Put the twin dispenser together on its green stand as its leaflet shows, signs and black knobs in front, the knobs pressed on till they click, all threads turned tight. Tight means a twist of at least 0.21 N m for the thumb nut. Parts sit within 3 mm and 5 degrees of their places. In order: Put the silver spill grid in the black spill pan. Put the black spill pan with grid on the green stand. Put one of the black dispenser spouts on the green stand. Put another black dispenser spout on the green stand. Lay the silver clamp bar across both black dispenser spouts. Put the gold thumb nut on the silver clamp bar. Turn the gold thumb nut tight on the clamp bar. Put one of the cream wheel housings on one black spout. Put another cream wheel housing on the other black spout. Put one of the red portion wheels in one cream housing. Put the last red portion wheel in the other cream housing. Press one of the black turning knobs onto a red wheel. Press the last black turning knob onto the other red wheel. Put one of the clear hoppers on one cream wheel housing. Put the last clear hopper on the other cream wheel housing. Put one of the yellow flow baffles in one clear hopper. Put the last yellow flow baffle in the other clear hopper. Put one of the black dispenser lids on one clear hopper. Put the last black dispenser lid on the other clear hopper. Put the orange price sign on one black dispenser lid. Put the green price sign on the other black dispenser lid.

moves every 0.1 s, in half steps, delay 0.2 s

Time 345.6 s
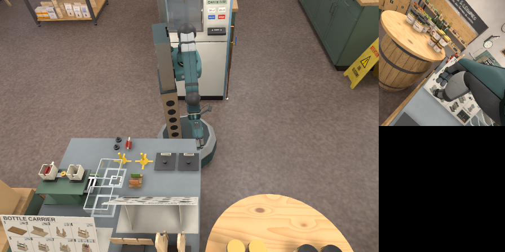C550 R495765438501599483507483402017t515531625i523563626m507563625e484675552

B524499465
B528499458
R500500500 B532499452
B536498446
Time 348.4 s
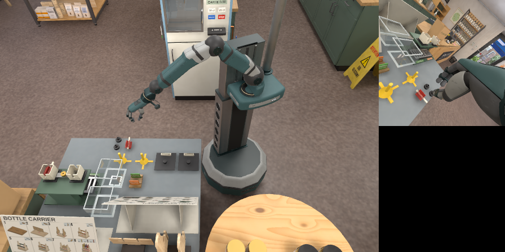C550 R407765487483599496404483476017t515531625i523563626m507563625e517676519

B529498458
B524498465
R500500500 B520498472
B516499479
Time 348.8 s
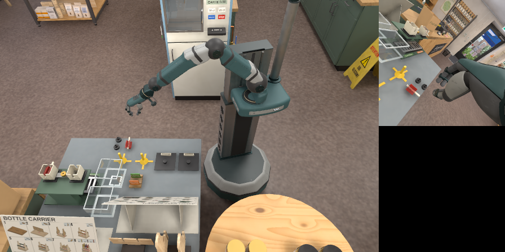C550 R404765498483599498402483490017t515531625i523563626m507563625e517675513

B511499485
R501500498 B506499491
hold
hold
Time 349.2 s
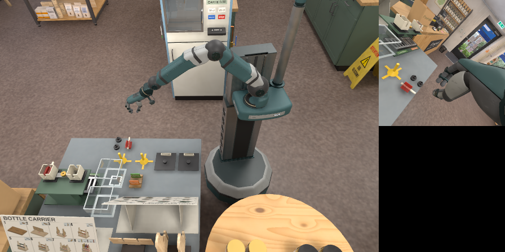C550 R403765502483599499402483497017t515531625i523563626m507563625e517675510

hold
R484540497 B500500500
R470582495
R461606493500498500500
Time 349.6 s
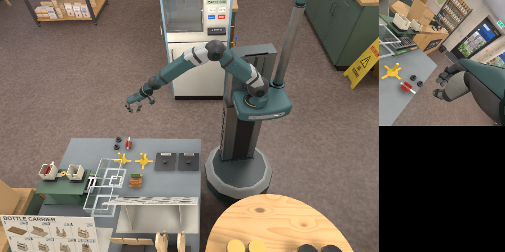C550 R403765502483599499402483497017t515531625i523563626m507563625e517675510

R460602494
R463600494
R461602493502498501500
R461604493
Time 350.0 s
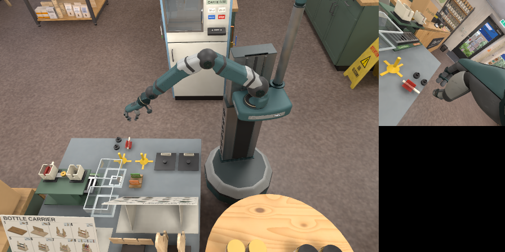C550 R397781501483599499401483496017t515531625i523563626m507563625e507688509

R461602493
R461600493
R463596494500500503500
R477562496
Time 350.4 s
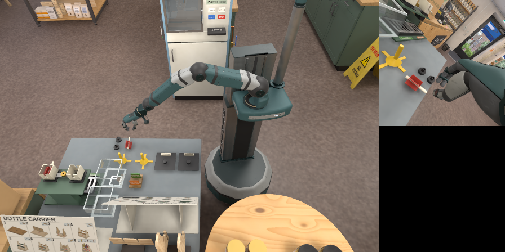C550 R388805499484599500401484495017t515531625i523563626m507563625e497707508

R493524499
hold
hold
hold
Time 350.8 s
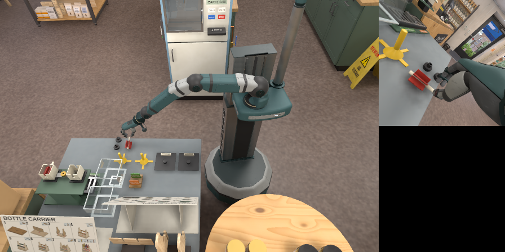C550 R383818499483599500402483495017t515531625i523563626m507563625e493722507

hold
hold
R494522500500500500500
R490544499
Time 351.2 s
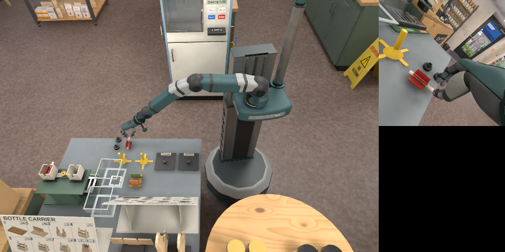C550 R383818499483598500402483495017t515531625i523563626m507563625e493722508

R490548499
R493530499
R497514500
hold
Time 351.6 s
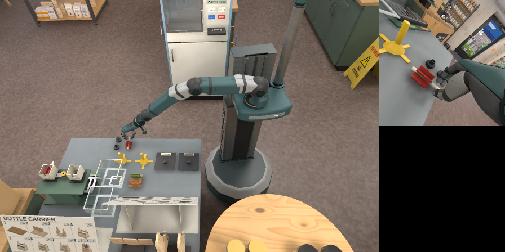C550 R381824499483599500402483495017t515531625i523563626m507563625e492729507

R500500500
Rt500505500i501494500m500495500
hold
Rt500505500i500494500m500494500
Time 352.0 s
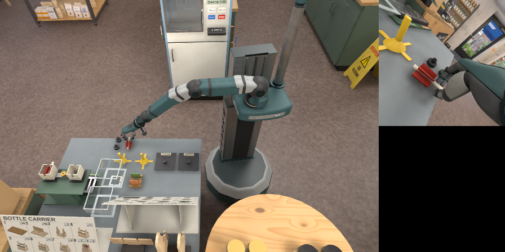C550 R381826499483599500402483495017t515531625i523563626m507563625e492732507

Rt500505500i500493500m500494500
Rt500500499i500498500m500494500
Rt500505498i499496498m500498498
Rt501514495i498494497m499496497
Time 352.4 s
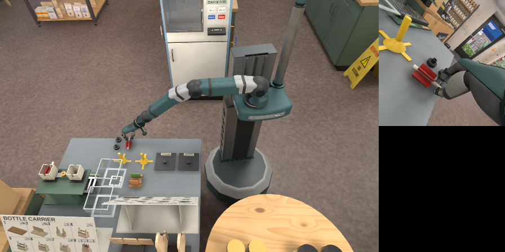C550 R381826499483598500402483495007t515535625i524557626m507557626e492731507

Rt502521493i498492497m499494496
Rt502521492i498491496m499492496
Ri498490496
hold
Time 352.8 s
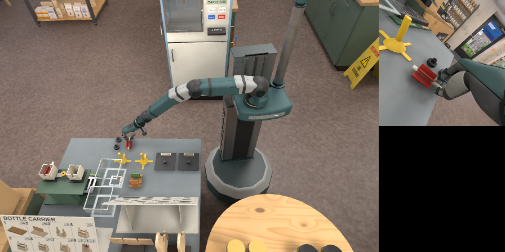C550 R381826499483598500402483495005t515536624i524555626m506556625e492731507

Rt503519493
hold
R500494500
R501470498498502499500
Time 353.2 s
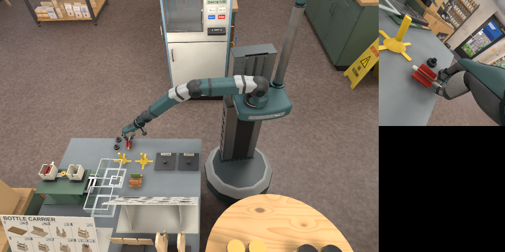C550 R381826499483598500402483495004t515537624i524555625m506556625e492731507

R504446498494506498500
R508434497488512492500
R515436495483518485500
R518444492479522482500
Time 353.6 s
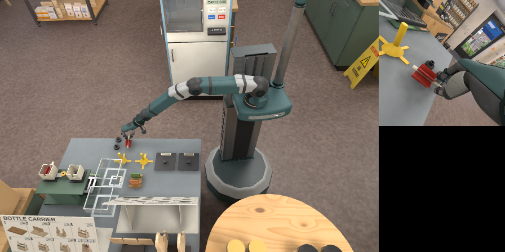C550 R381821498483599498401483497004t515537624i524555625m506556625e493726507

R518450492480524480500
R519454493480524480500
R519454493480526480500
R521454492480526480500
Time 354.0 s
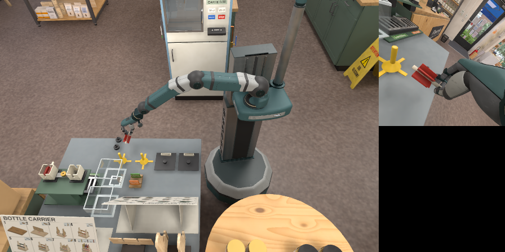C550 R385809497493599486401495513004t515537624i524555625m506556625e495716507

R519454490482526481500
R519454490483526480500
R521456492485526481500
R521454492485528481500
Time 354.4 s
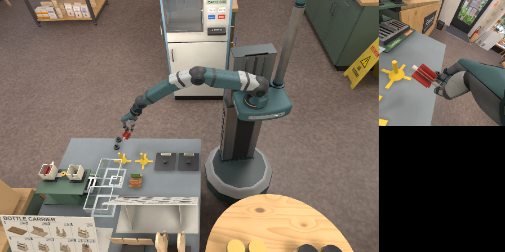C550 R389800494503596473405511531004t515537624i524555625m506556625e496709507

R521454492486528480500
R521454492487528481500
R521456492487528481500
R522454490489530479500
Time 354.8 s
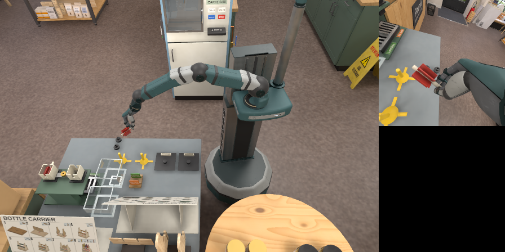C550 R394790492509592462416528547004t515537624i524555625m506556625e498704507

R522454490490530481500
R521454492490530481500
R521454492493530481500
R522454490493530481500
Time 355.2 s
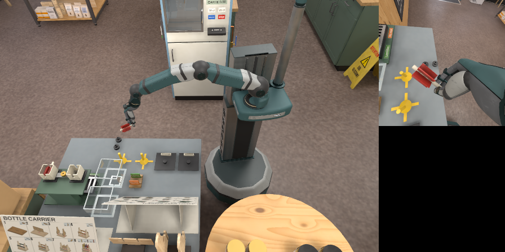C550 R399781490512587452432542560004t515537624i524555625m506556625e500700506

R523454489494530479500
R523454489496530480500
R523454489496530480500
R523452489499532480500
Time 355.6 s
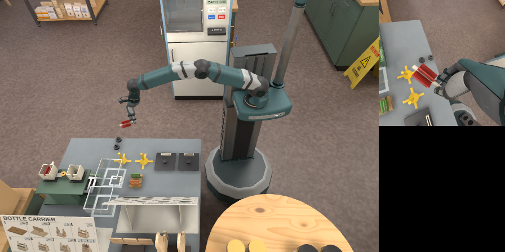C550 R403771488512583445453554570004t515537624i525555625m506556625e501698505

R523452489499532480500
R523454489502530480500
R522456490500528482500
R514472493502518489500
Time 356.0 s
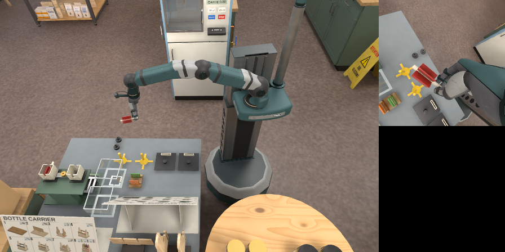C550 R408761485510580441478560577004t515537624i525555625m506556625e501698504

hold
hold
R500500500
hold
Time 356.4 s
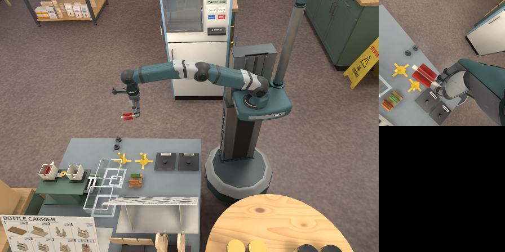C550 R411755484508580440494560580004t515537624i525555625m506556625e500700503

R502498501500500500500 B498500504
B495500511
R500500500 B492500519
R500500500 B489500527
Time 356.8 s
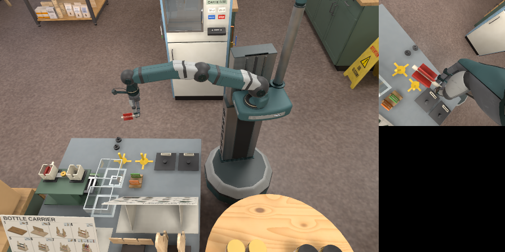C550 R411755484509580440494560580004t515537624i525555625m506556625e500701503

R500500497 B485500535
B482499543
B479499550
R501500498 B476499556
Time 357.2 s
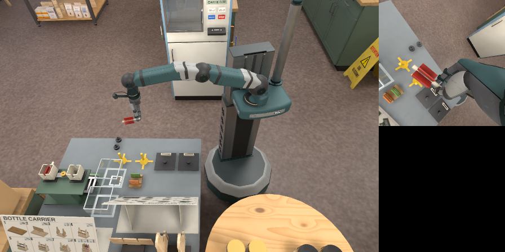C550 R414755476513580441488560579004t515537624i525555625m506556625e501701501

B473499561
B471498567
Ri497489496 B469498573
R501500498 B467498577
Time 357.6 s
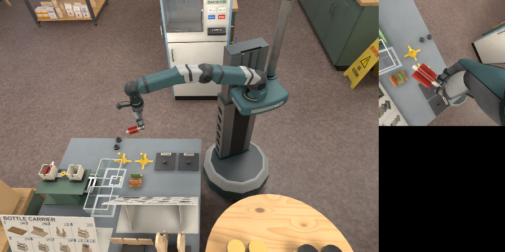C550 R421755462521580444477560577004t515537624i525555625m506556625e505700499

B466497580
B465497584
B464497585
B463497586
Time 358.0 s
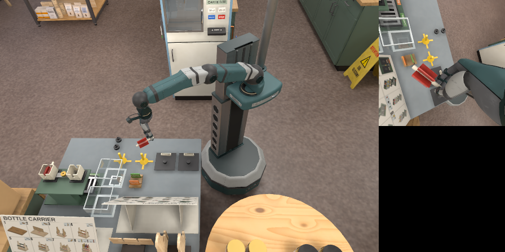C550 R437755441534580450460560569004t515537624i524555626m506556625e509700498

B462497588
B462497587
B463497586
B464497585
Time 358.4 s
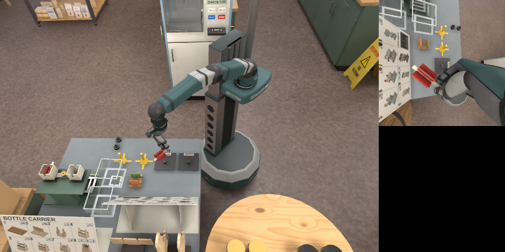C550 R459755424545580460444560557004t515537624i524555626m506556625e515700497

B465497582
B467497578
B469497574
B470497569
